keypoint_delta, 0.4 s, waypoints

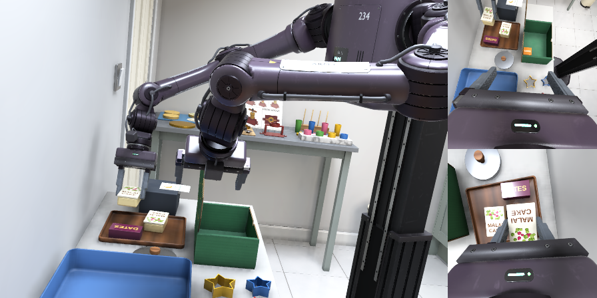R -204 456 1240, -2 91 -42, -100 0 3, 56. L 5 289 914, -5 74 67, 100 1 7, 110. Base. Camera 547, 3 23 97, 99 -12 0

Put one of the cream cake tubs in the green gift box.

R534384578467499485482499522 L500500501 B500500500
